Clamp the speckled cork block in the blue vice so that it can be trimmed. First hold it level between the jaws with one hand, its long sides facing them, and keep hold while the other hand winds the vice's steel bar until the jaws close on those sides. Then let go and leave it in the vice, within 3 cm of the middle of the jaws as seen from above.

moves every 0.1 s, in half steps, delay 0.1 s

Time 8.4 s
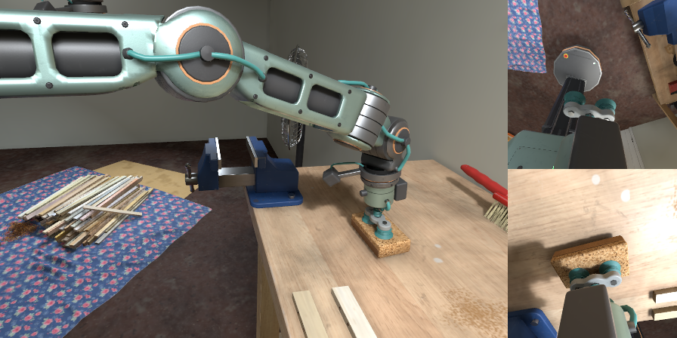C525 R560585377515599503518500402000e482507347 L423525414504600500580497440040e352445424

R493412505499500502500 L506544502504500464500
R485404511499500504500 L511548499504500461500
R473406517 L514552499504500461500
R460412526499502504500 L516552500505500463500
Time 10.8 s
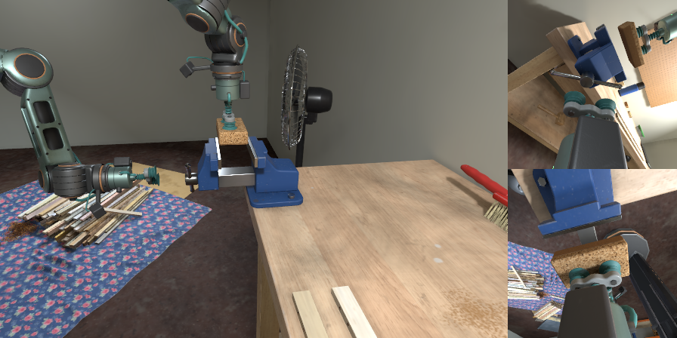C525 R486551424501600501516500401000e440455373 L444581419599501514511429430040e364527447

hold
hold
hold
R502508504 L512492479e497508500
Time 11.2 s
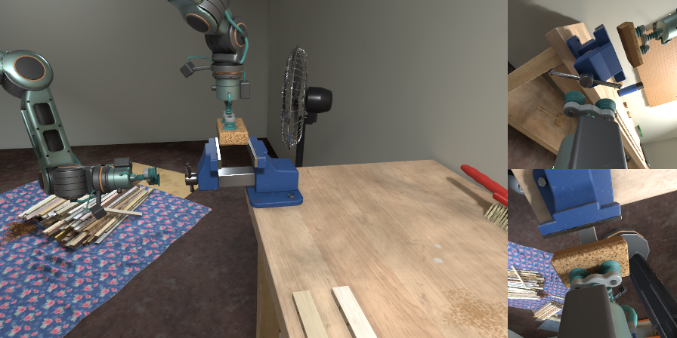C525 R486551424501600501516501401000e440455373 L444581418599500514510429430040e364528446

R506516505 L527484458e492522501
R508524506501502498500 L538478445e498524493
R509526505 L542478444e514512480
R505526504 L548478449e526498472
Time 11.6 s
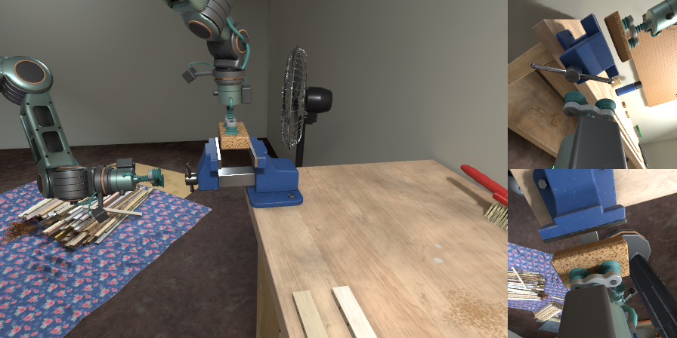C525 R487554425502600501515501401000e441458374 L450578410599500515510429430040e363532446

R503528503 L554482457e527494471
R500528500 L559486473e519498477
R500524500 L559494489502502501500
R500522500 L551498501
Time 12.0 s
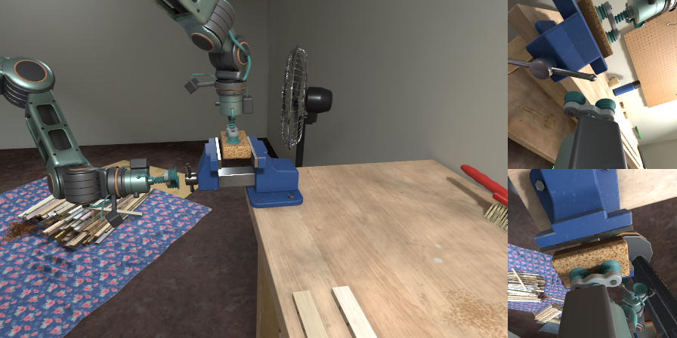C525 R488560426502600501515501401000e443461376 L461575402599500515510429430040e368532440

R499518502 L542498506
R500510500 L525498505500500500500
hold
hold
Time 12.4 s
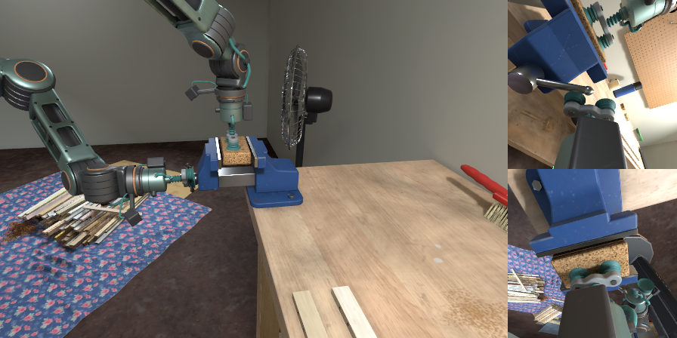C525 R488563426502600501515501401000e443463377 L469575403599500514510430430040e370533438

hold
L496484523
R502502501 L494468547
R503502503 L493468562498500499500
R504502501 L491478570
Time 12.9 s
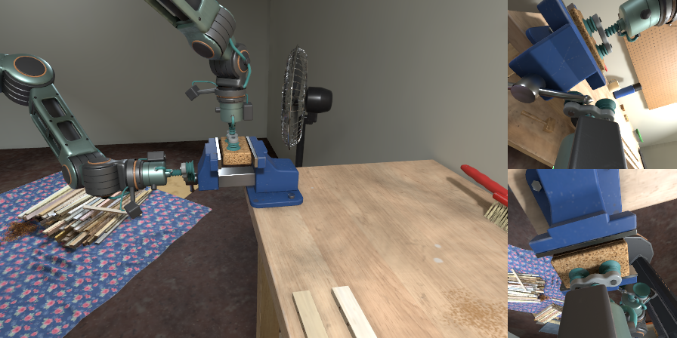C525 R488563426502600501515501401000e443463377 L468572407599500514510430430040e368529441

L490496578498500499500
R502504504 L493514577
R503504505 L494532573
R506504502 L494542563497500500500e476530514
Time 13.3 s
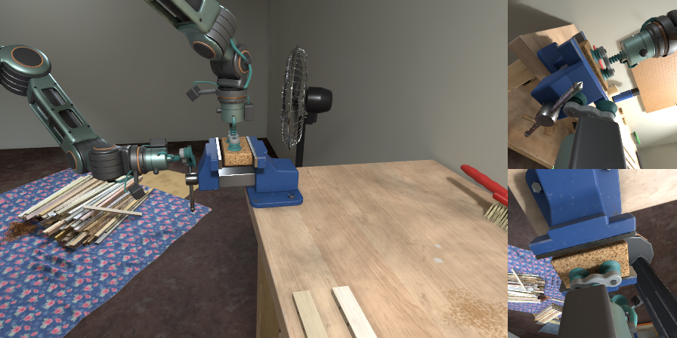C525 R489564425502600501515501401000e444464377 L466570420599500514510428431040e363526448

L495554553
L494560547
L494538547
L496510546
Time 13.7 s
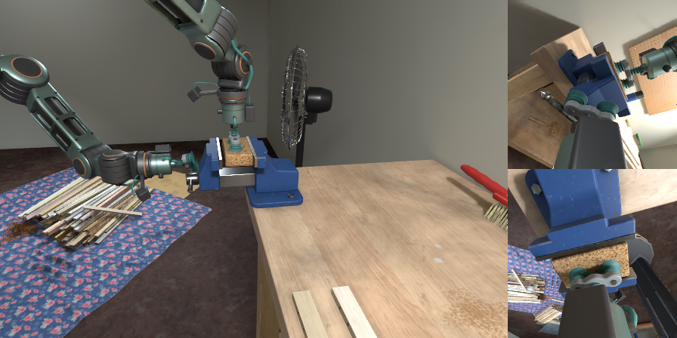C525 R489564425502600502515501401000e444464377 L465579431599500514510427432040e359533449

R500498500 L492516550
L492542548501500498500
L496562523
L502570491
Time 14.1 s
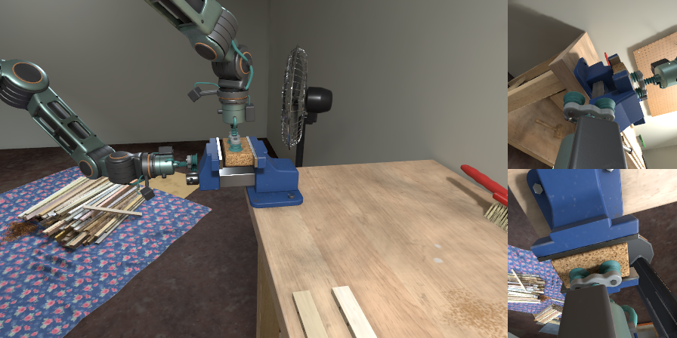C525 R489564426502600501515501401000e444464377 L464584442599500514510427432040e357536450

L507566467
L508558452497500500500
L510542441
L510528428497500500500
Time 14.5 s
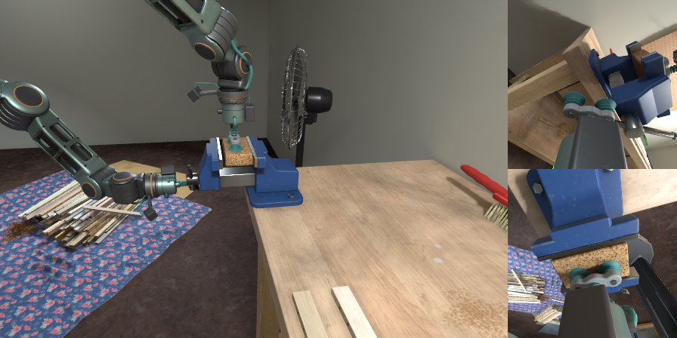C525 R489564426502600501515501401000e444464377 L465598437599500514510427433040e358548442

L514510418
L517492418500500500500
L516472425500500500500
L511456434499500502500
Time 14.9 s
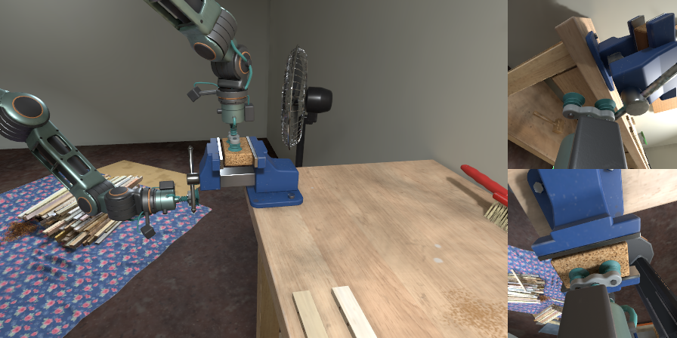C525 R489564426502600501515501401000e444464377 L467600424599500514509425434040e362551435

L509440448e514466512
L507436457498500499500
L508460452
L509486448
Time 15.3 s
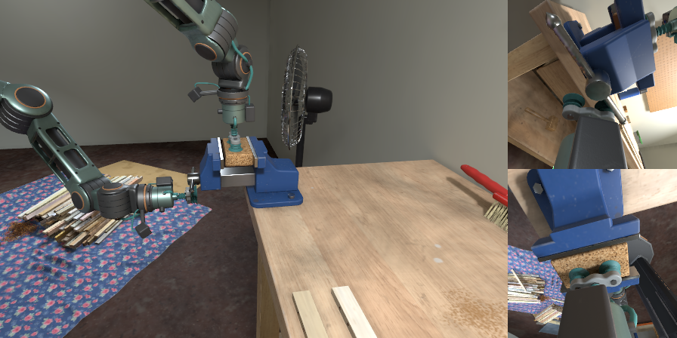C525 R489564426502600501515501401000e444464377 L468590414599500514509424435040e364546436

L511480446
L508454452
R499500502 L504436480
R500500500 L497432510499500502500
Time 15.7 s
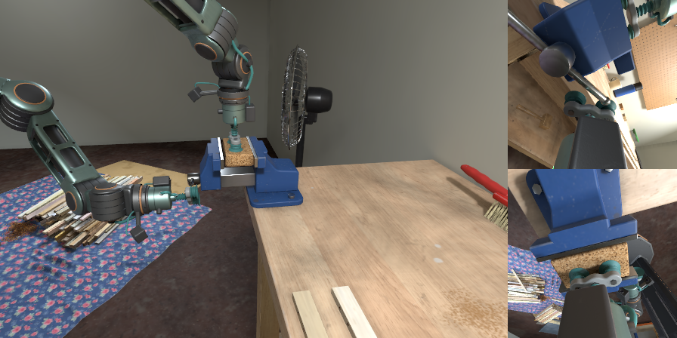C525 R489564426502600501515501401000e444464377 L470584402599500514509425435040e368543433

L495436535
L495442550
L493460562498500499500
L492478572
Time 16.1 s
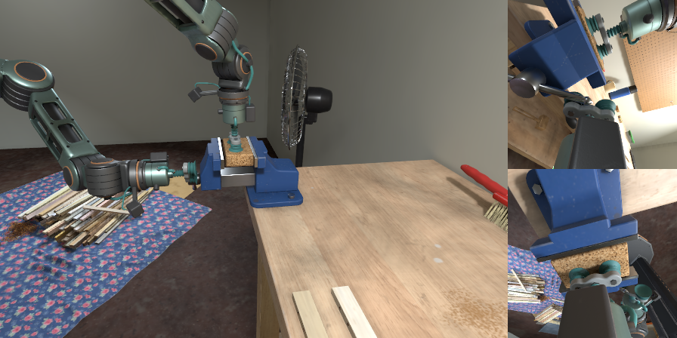C525 R489564426502600501515501401000e444465377 L470571407599500514509424435040e367532441

R499500502 L490498580e468492538
L492516582498500499500e466504532
L493536577497500500500e472518521
L493550567
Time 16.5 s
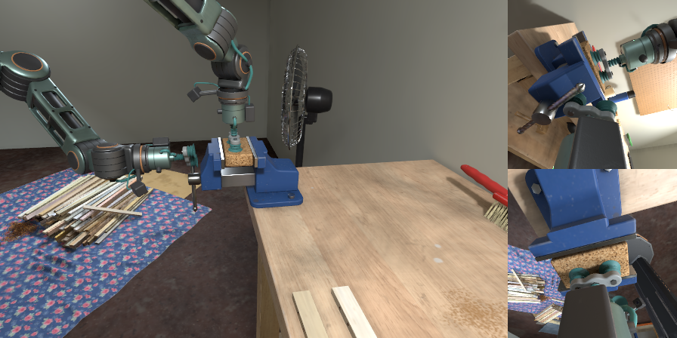C525 R489564425502600501515501401000e444464377 L468569421599500514509423437040e361530449

L495562553500500500500
L494566547
L493546549500500500500
L495516550
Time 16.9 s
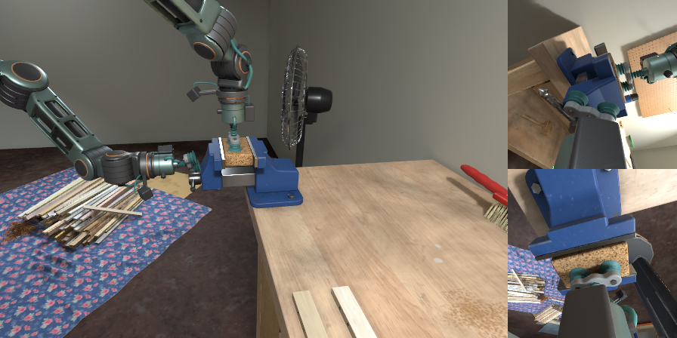C525 R489564425502600502515501401000e444464377 L467579431599500514509422438040e358536449

L493522552
R500498497 L493548543
L496566517
L503566487
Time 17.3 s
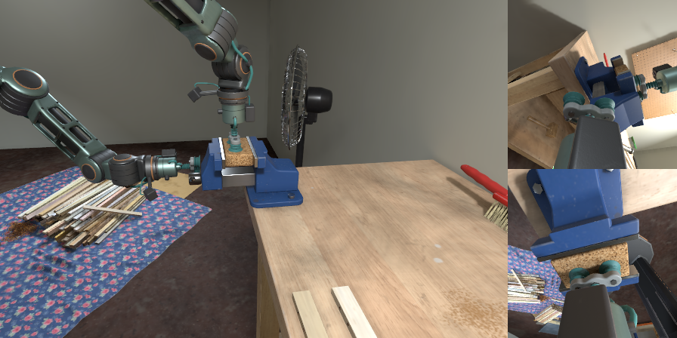C525 R489564426502600501515501401000e444465377 L465586442599500514509422438040e356540449

L508562462
L508556447
R501498498 L511540434497500500500
L513524425
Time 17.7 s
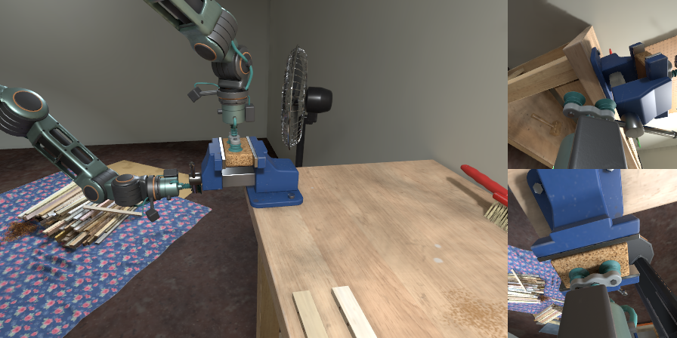C525 R489564426502600501515501401000e444465377 L466599436599500514509422438040e358551440

L515512416
L515500413500500500500
L513480422e514500480
L510462438500498500500
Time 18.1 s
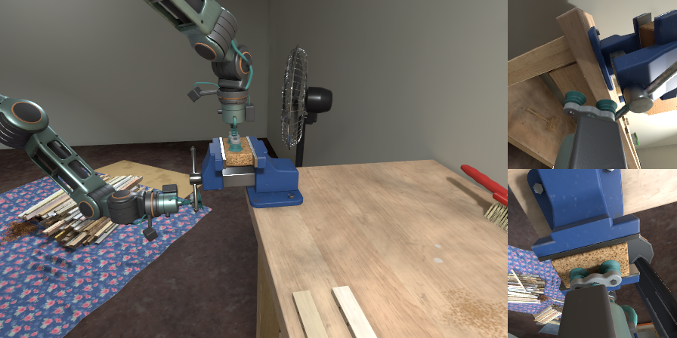C525 R489564426502600501515501401000e444465377 L469602422599500514508421440040e361555433

L507466464
L503484487500500500500
hold
L500500500
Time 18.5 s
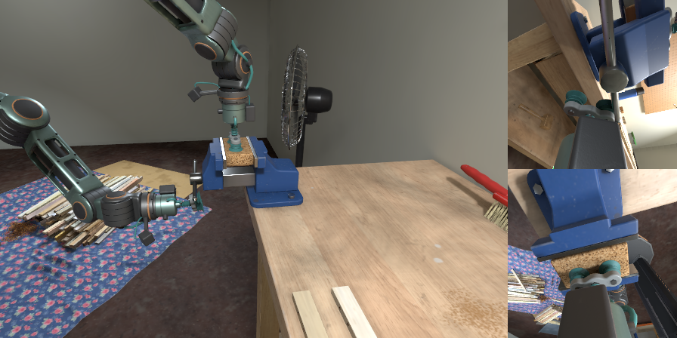C525 R489564426502600501515501401000e444465377 L470596413599500514508420440040e363553432

R498500499
hold
L500498497496500499500
L501494496486500498500
R500498500 L501492493481500497500
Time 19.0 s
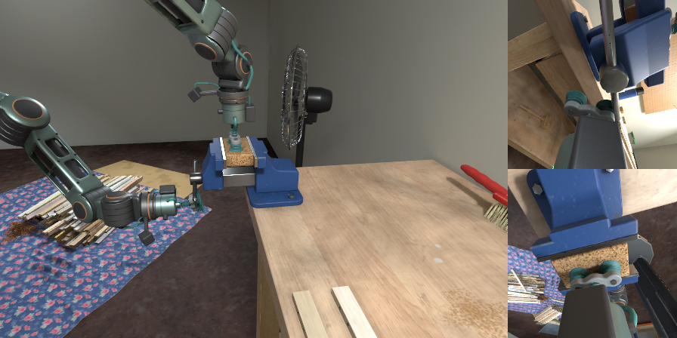C525 R489564426502600501515501401000e444464377 L470596413599500514508420441040e363553432

L501490493480500496500
L502490491478500498500
R498498499 L502492491478500498500
L501490493480500496500
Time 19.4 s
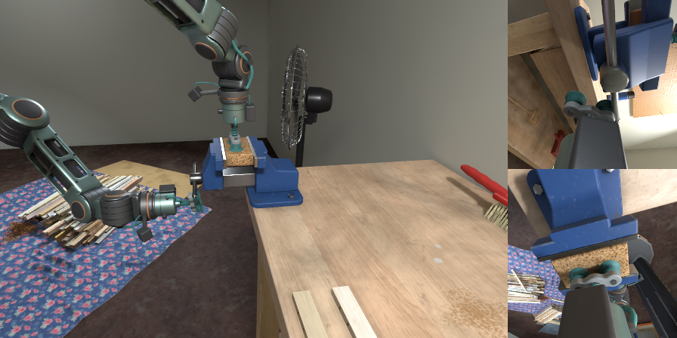C525 R489564426502600501515501401000e444464377 L470595412599500514507412453040e362553432

R497496500 L501490493478500495500
L501488493477500496500
L501490493478500498500
R498498499 L502490494480500496500
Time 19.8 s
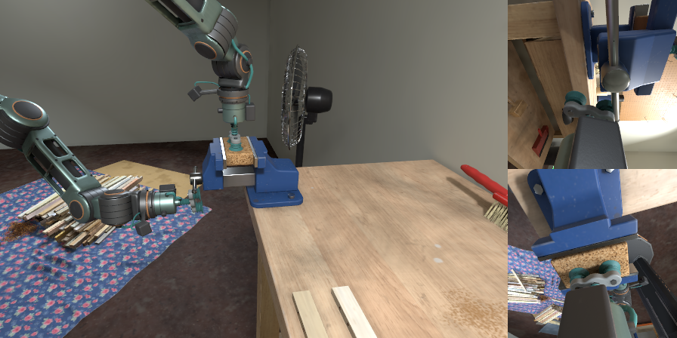C525 R489564426502600501515501401000e444464377 L470593410599500514505405468040e361554433

R498496499 L502490494480500496500
L499488494478500498500
L499488494478500498500
R497496500 L501490496480500496500
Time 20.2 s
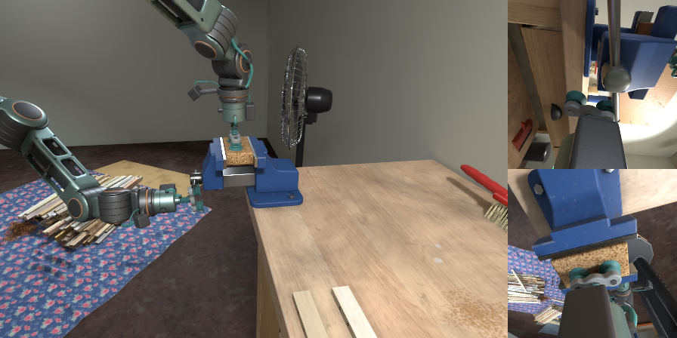C525 R489563426502600501515501401000e444464377 L471591409599500514502401483040e361555433

L501488496480500496500
L500488497480500496500
R498494499 L500486497480502496500
L500488497478502498500
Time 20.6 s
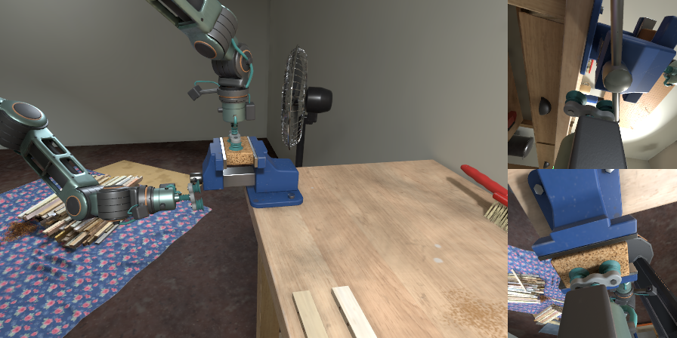C525 R489563426502600501515501401000e444464377 L471589408599500515500400498040e360556433

L500486497478500498500
L498488499480500496500
R497492500 L498488499480500496500
L498488499478500498500
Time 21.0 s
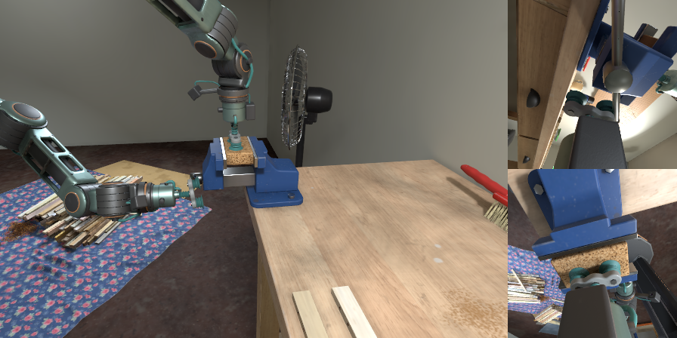C525 R489563426502600501515501401000e444464377 L471587408599500514498401514040e359557434

R498498499 L498500499504500501500
hold
hold
hold
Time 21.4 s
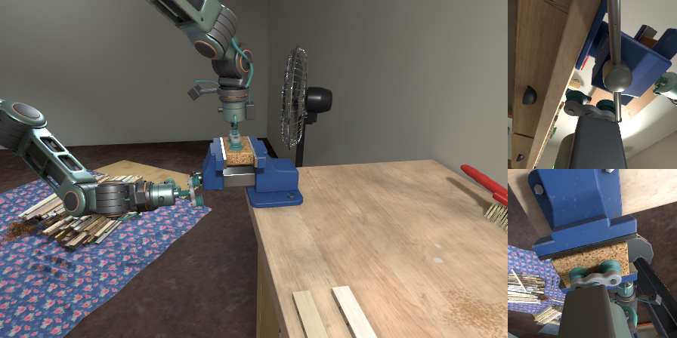C525 R489563426502600501515501401000e444464377 L471586408599500514498401516040e358556434

hold
hold
R497498500 L499492502487500497500
L500486503474500494500
L500488503480500496500
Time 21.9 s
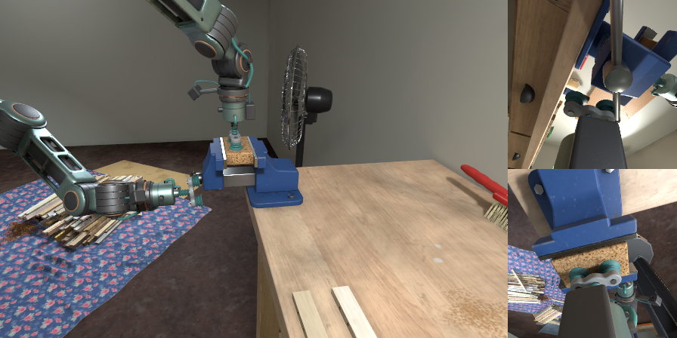C525 R489563426502600501515501401000e444464377 L471585408599500514497402522040e358557435

hold
hold
hold
R498498499499500502530 L500504497
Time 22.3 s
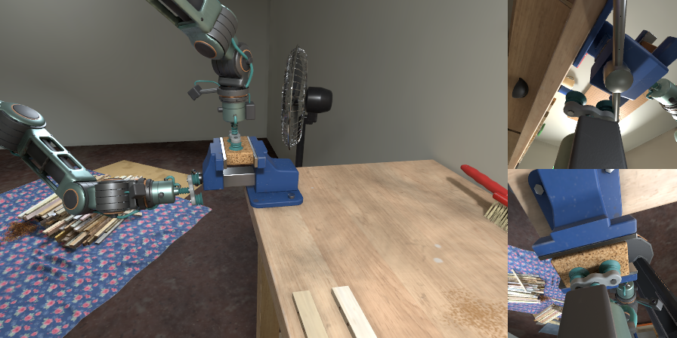C525 R489563426502600501515501401000e444464377 L471585408599499514496404528040e357557435

L499510492
L499514486
R497498500500500500500 L494514485
L479512485
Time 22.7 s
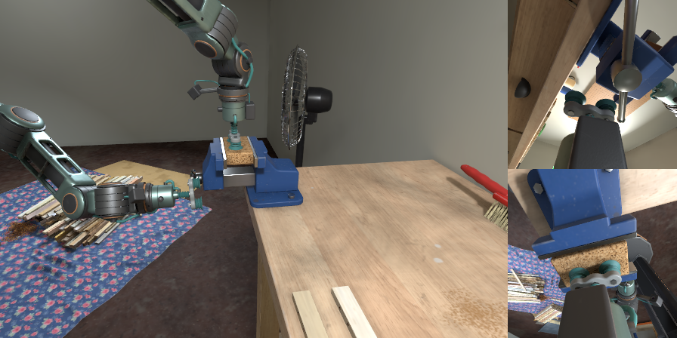C525 R489563426502600501515501401040e444464377 L471587406599499514495404528040e358558433

R500498500 L462512484499500502500
R500492500 L440510484
R500480500 L425508484
R498458499 L415506484e455518525
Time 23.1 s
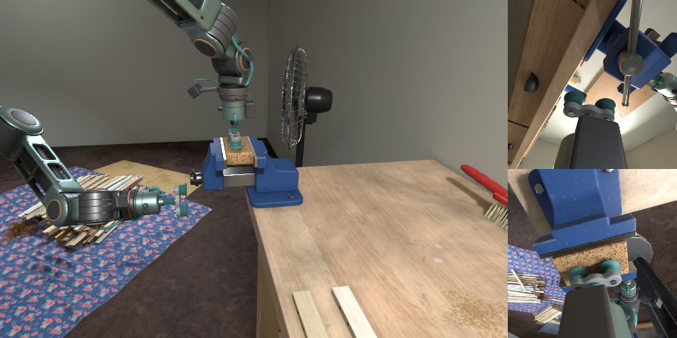C525 R489562426502600501515501401040e444463377 L461589403599500514496404528040e354560435

R498434499 L415504484
R498416499 L425502487
R498408499 L437502492500500500500
R498412499 L455502494
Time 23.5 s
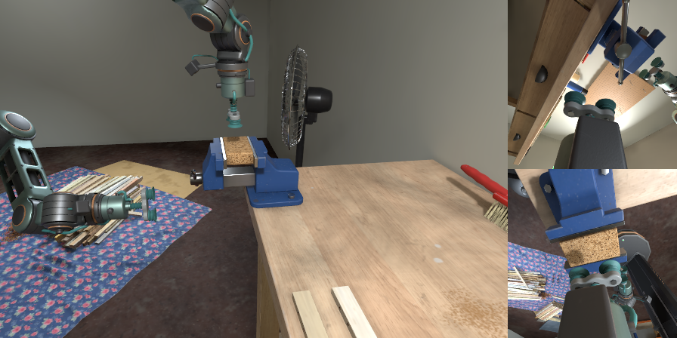C525 R489547426502600501515501401040e441456373 L445590400599500514496404528040e346564440

R500418500 L471500497
R500436500 L486500498
R500456500 L496500499
R498480499
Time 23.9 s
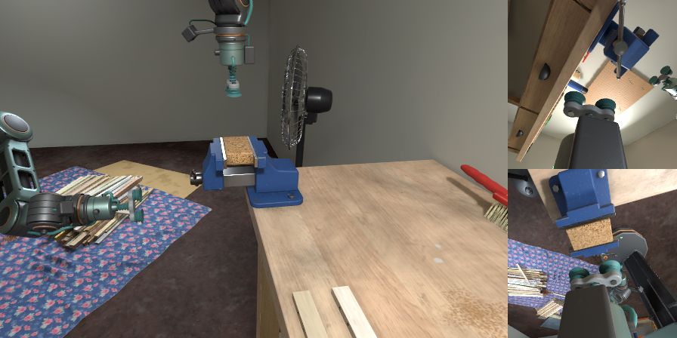C525 R489532425502600501515501401040e438449368 L439590399599500514496404528040e342565442

R500492500
hold
hold
hold
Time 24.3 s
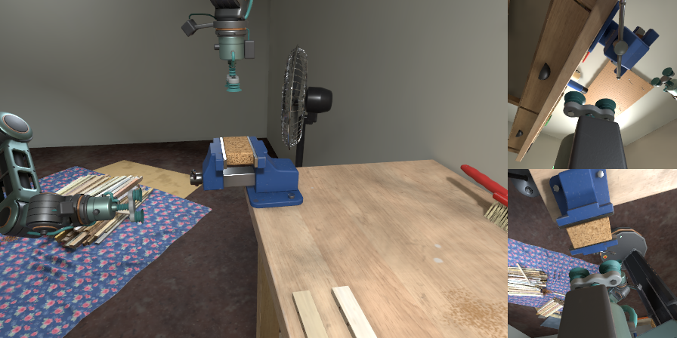C525 R489530425502600501515501401040e438448368 L439590399599500514496404528040e343565441

hold
hold
hold
hold
